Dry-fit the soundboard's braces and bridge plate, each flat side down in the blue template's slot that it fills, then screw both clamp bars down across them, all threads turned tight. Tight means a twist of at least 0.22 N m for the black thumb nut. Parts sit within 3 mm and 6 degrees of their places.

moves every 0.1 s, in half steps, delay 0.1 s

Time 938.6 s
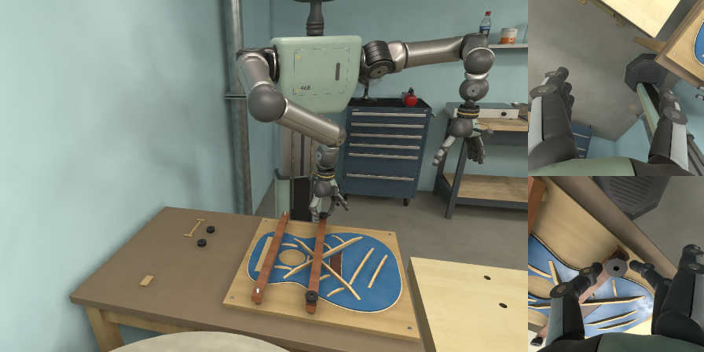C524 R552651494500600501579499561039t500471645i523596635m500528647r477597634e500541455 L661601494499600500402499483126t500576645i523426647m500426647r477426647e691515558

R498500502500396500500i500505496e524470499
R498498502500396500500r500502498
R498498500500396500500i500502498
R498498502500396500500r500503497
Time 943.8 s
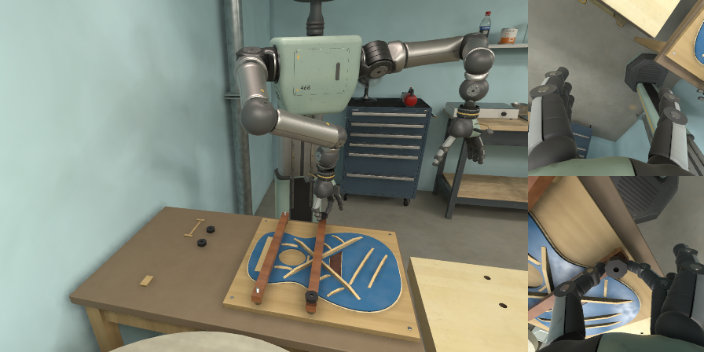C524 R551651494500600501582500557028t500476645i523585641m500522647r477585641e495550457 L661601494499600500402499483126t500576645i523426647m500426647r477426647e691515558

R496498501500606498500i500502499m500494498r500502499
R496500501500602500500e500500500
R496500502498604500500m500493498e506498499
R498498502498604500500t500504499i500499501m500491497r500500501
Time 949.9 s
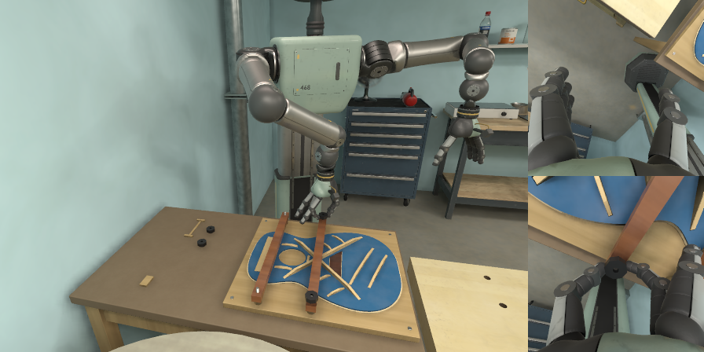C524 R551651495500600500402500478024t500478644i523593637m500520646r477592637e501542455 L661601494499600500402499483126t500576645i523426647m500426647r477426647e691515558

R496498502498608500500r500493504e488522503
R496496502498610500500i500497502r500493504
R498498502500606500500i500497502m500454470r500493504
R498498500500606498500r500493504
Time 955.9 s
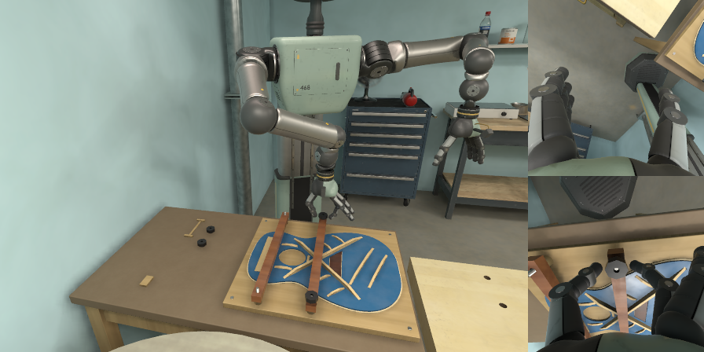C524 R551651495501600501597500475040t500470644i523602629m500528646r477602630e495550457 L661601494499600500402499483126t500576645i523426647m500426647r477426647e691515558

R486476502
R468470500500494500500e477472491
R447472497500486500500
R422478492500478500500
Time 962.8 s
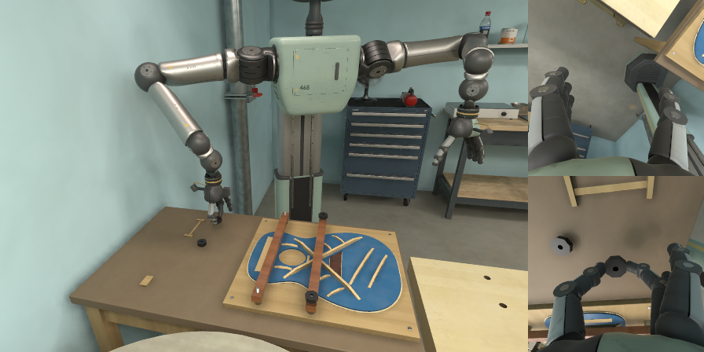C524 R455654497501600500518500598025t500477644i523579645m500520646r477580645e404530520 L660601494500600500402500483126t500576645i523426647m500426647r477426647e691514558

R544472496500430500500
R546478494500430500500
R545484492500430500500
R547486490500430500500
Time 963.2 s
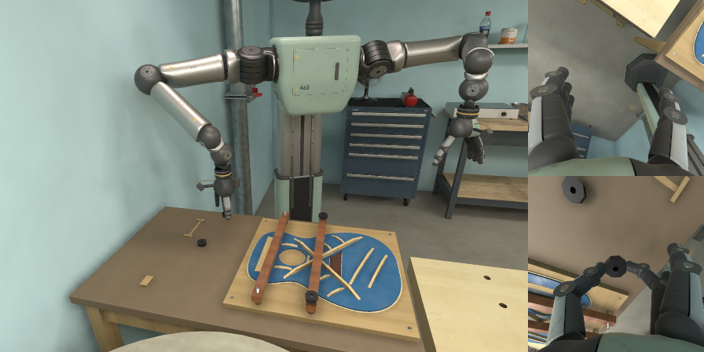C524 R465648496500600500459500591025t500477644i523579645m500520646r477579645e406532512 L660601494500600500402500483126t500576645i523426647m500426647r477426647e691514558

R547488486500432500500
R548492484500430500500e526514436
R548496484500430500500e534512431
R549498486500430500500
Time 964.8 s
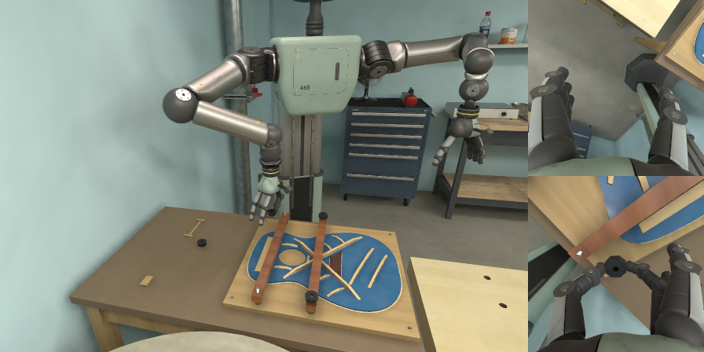C524 R505646494501600500437501423025t500477644i523578645m500520646r477579645e441545469 L661601494499600500402499483126t500576645i523426647m500426647r477426647e691515558

R536500530500438500500
R529500525500446500500e557506475
R525500521500456500500e548506480
R520502518500466500500e539510487
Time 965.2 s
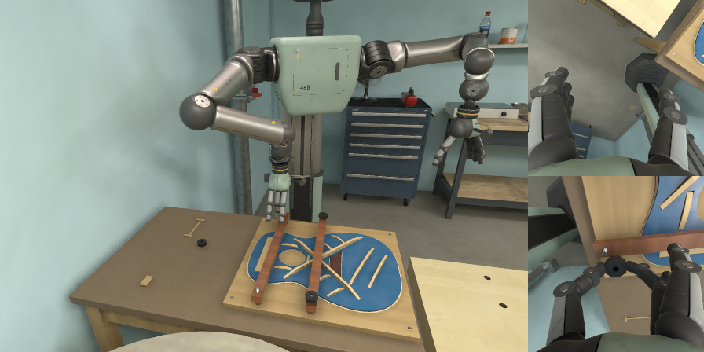C524 R513646500500600500478500402025t500477644i523578645m500520646r477579645e454548463 L661601494499600500402499483126t500576645i523426647m500426647r477426647e691515558

R516502516502476500500e531508492
R509502511500486500500
R503500506
hold
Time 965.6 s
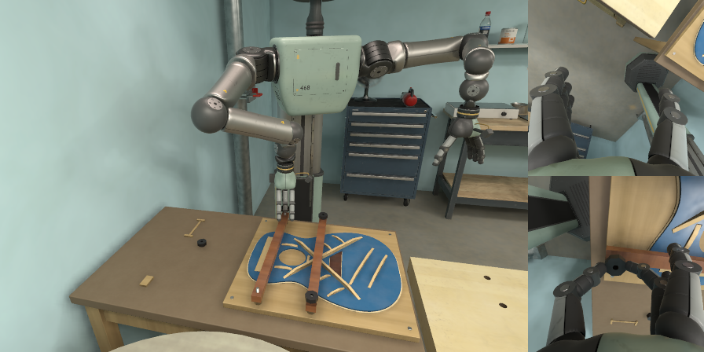C524 R517646503500600500498500400025t500477644i523578645m500520646r477579645e461550461 L661601494499600500402499483126t500576645i523426647m500426647r477426647e691515558

hold
R498500502
hold
hold
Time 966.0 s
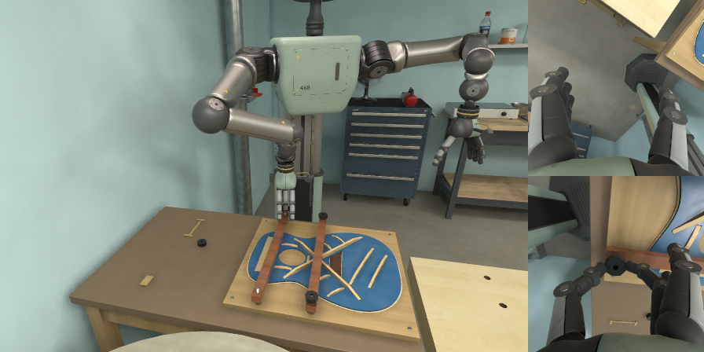C524 R517646503500600500498500400025t500477644i523578645m500520646r477579645e462550461 L661601494499600500402499483126t500576645i523426647m500426647r477426647e691515558

R496500502
hold
hold
hold
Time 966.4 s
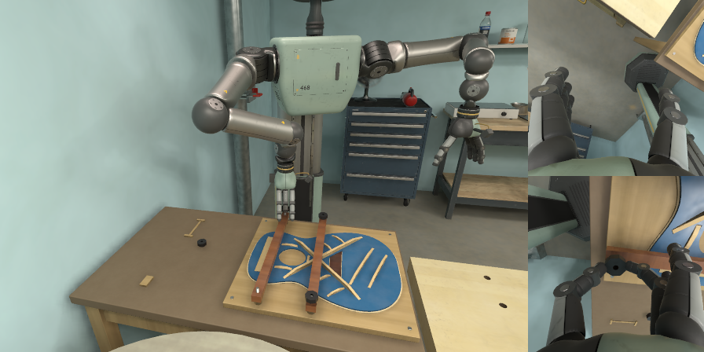C524 R517646503500600500498500400025t500477644i523578645m500520645r477579645e461550461 L661601494499600500402499483126t500576645i523426647m500426647r477426647e691515558

R496500502500480500500
R496498500500466498500
R496498500500476498500
hold
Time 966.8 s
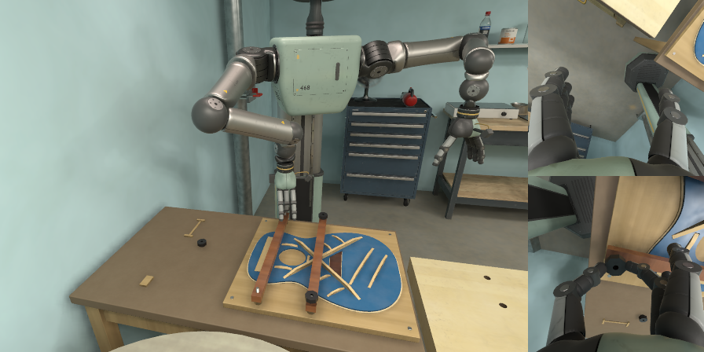C524 R517646503501600500511500401025t500477644i523578645m500520646r477579645e461549461 L661601494499600500402499483126t500576645i523426647m500426647r477426647e691515558

R498502502500498500500
R498504502
R498504502
R498504502m500472488r500499500
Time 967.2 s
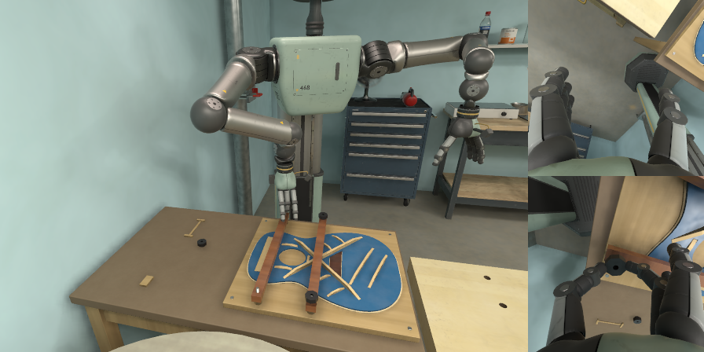C524 R517647503501600500515500401025t500477644i523578645m500520646r477579645e460550461 L661601494499600500402499483126t500576645i523426647m500426647r477426647e691515558

R498506502
R496508502
R496508501
R498508502
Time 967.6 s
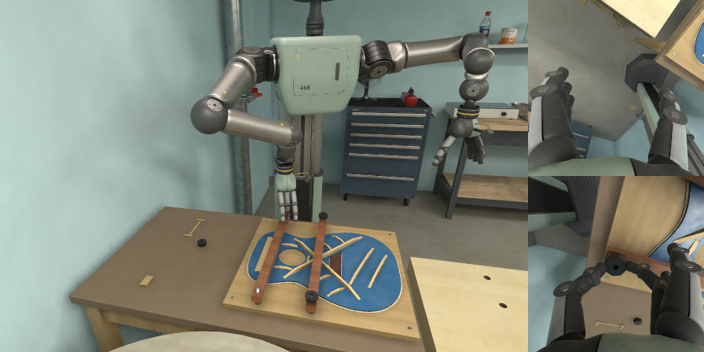C524 R517648503501600500514500401025t500478644i523578645m500520646r477578645e460550462 L661601494499600500402499483126t500576645i523426647m500426647r477426647e691515558

hold
R496506500
Rt500518493m500472489r500499500
hold
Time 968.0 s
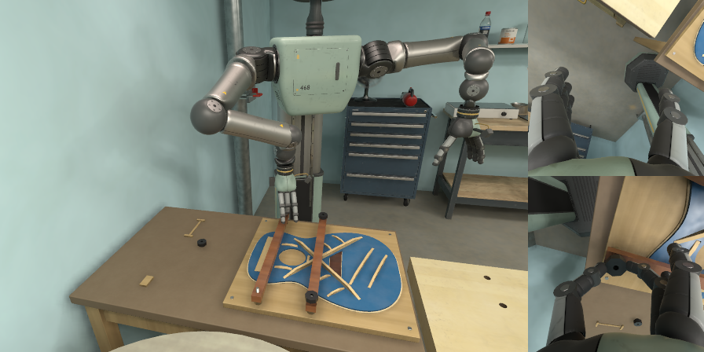C524 R517649503501600500515500401025t500478644i523578645m500520646r477578645e460551462 L661601494499600500402499483126t500576645i523426647m500426647r477426647e691515558

hold
R496498502
R498490502
R498486502
R498484502
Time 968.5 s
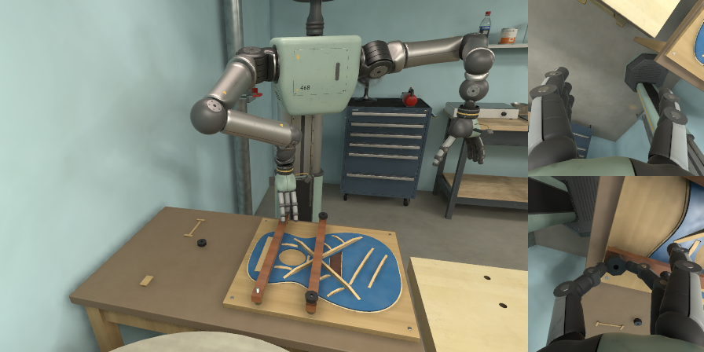C524 R517648503501600500514500401025t500477644i523578645m500520646r477577645e461550461 L661601494499600500402499483126t500576645i523426647m500426647r477426647e691515558

R498486502t500517493m500475489
Rt500513495m500480491
Rt500506499m500487495
Rt500503500m500492497
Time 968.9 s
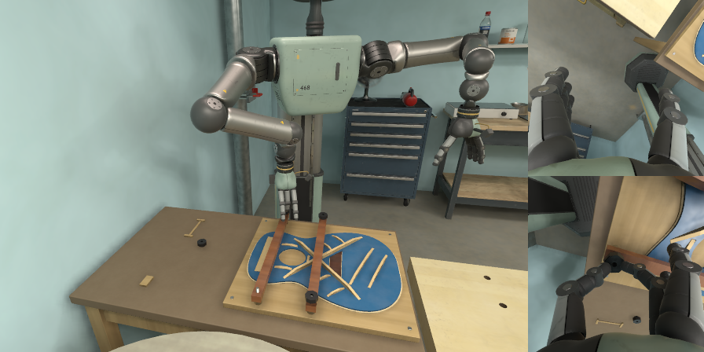C524 R517646502501600500514500401013t500484642i523578645m500514645r477577645e461549461 L661601494499600500402499483126t500576645i523426647m500426647r477426647e691515558

Rt500500501m500496499
R497498504500500498500t500498501i500502498m500498500r500504499
R499500506501500494500i500506497m500499500r500507497e478492505
R509500511500498488500t500497501i500509495m500501500r500510495e514448480
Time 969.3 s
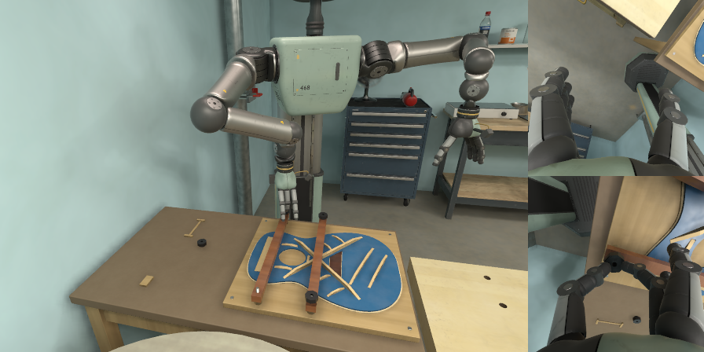C524 R517646503502600500515499401014t500483643i523579645m500515646r477579644e459549461 L661601494499600500402499483126t500576645i523426647m500426647r477426647e691515558

R505500505498498488500t500496502i500515491m500505501r500514491e569388453
R496498497499500492500t500496501i500513491r500513491e593372456
R493498493500502496500t500497501i500513491m500503501r500513491e567412475
R496498497i500510492m500501500r500509494e523466493
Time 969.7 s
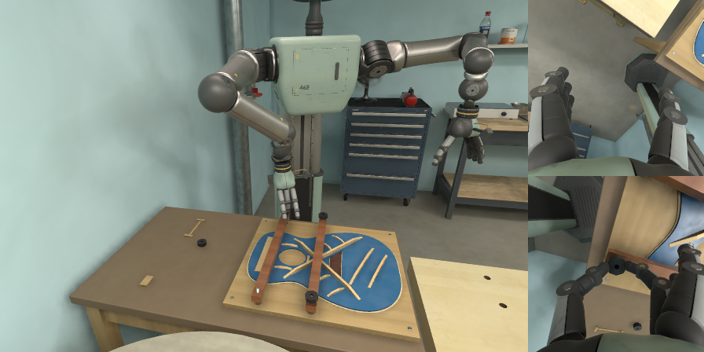C524 R518646503508600499515498401022t500480645i523591638m500520647r477591637e472531454 L661601494500600500402500483126t500576645i523426647m500426647r477426647e691514558

Rt500499500r500506496e500492500
Ri500505496r500504497
Ri500503498
R498500502
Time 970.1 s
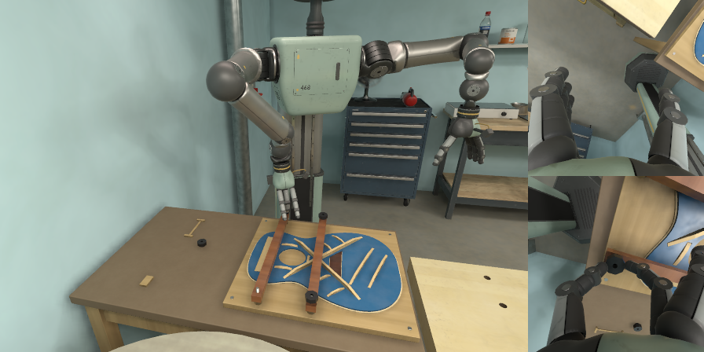C524 R517646503509600499514498401024t500478645i523602629m500520647r477602630e475527454 L660601494500600500402499483126t500576645i523426647m500426647r477426647e691515558

hold
Rt500498500m500502500
R498500502500506500500t500495500m500505500
R496500502500512502500t500492500m500507500e494510501
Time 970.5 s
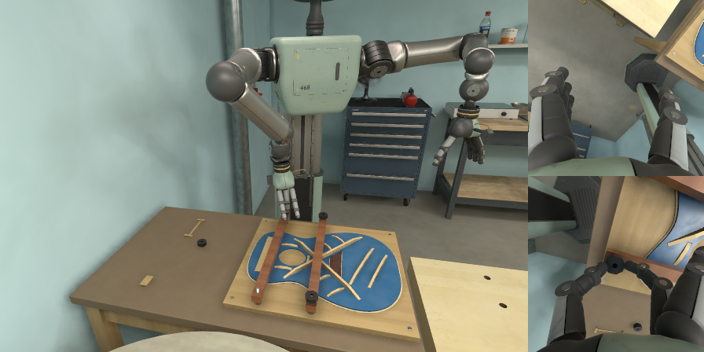C524 R517646503509600499514498401025t500478645i523603629m500521647r477602630e475527454 L661601494499600500402499483126t500576645i523426647m500426647r477426647e691515558

R496498502500520504500m500506500e493520505
R497498504501526506500e494524501
R499502504501524506500e502524502
R499506504501520504500e502520502
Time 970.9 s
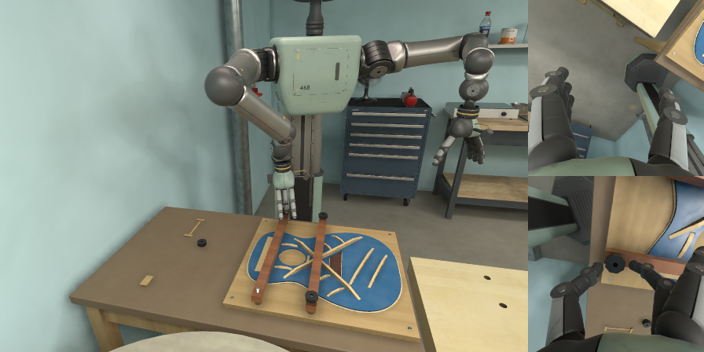C524 R517646503505600499498499400039t500471645i523603629m500527647r477602630e474532454 L661601494499600500402499483126t500576645i523426647m500426647r477426647e691515558

R498506502501518504500e493526505
R498506502501520504500e487532508
R498506502502518504500e485528508
R498506500502514504500
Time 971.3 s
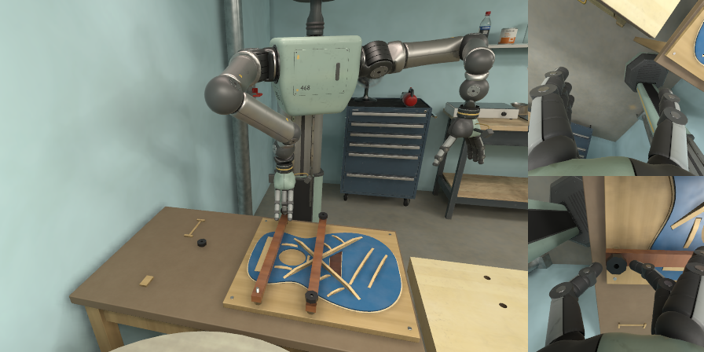C524 R517647503502600499484500401040t500470645i523603629m500528647r477602630e472538455 L661601494499600500402499483126t500576645i523426647m500426647r477426647e691515558

R496508500500508502500e491520507
R498510502e485524508
R498508502e489516505
hold
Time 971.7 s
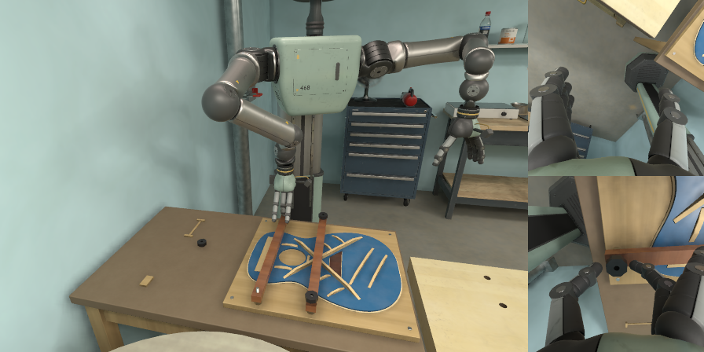C524 R517649503501600500479500402040t500470645i523603629m500528647r477602630e470541456 L661601494499600500402499483126t500576645i523426647m500426647r477426647e691515558

hold
hold
R496500502500502500500t500503500m500496500e490506503
R496502501t500505500m500495500e483512506
R496502501500506500500m500495500e483514508
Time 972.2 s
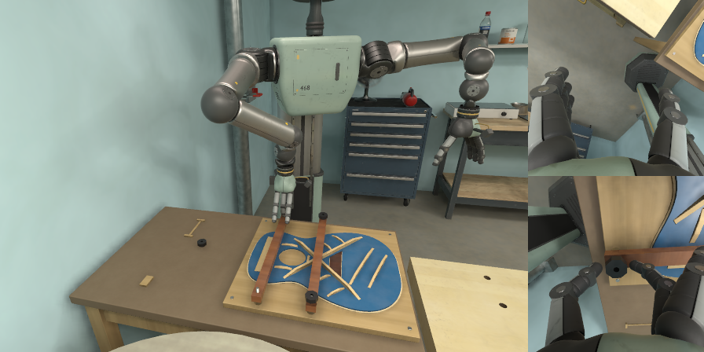C524 R517649503501600500478500402039t500470645i523603629m500527647r477602630e469542457 L661601494499600500402499483126t500576645i523426647m500426647r477426647e691515558

R496500502500510500500t500505500m500496500e485514508
R496500502500514500500t500505499i500499501m500492498
R498500502500526500500t500501500m500499500
R500498502500556500500t500503500m500495499
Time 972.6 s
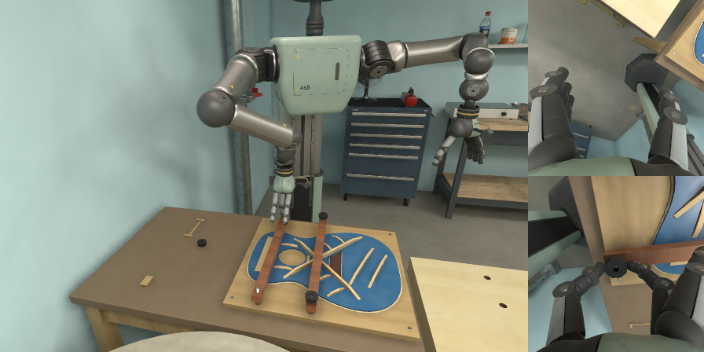C524 R517650503501600500472500404029t500475645i523603629m500522647r477602630e466545458 L661601494499600500402499483126t500576645i523426647m500426647r477426647e691515558

R498498502500586500500t500508498i500498502m500488496r500498502
R498500502500602498500t500513496i500494505m500480493r500494505
R498500502498602498500t500510496i500492506m500484494r500492506
R498500502498604500500t500508497i500493506m500487496r500493506e494512503
